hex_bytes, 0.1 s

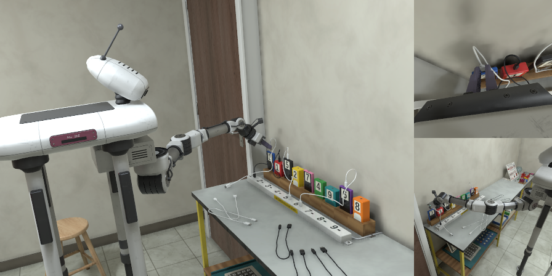R 263 637 2127, 70 66 27, 36 0 -93, 11. Base. Camera 822, -2 26 97, 100 10 0

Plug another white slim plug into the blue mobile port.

7E67FC814800800800FF8800800800
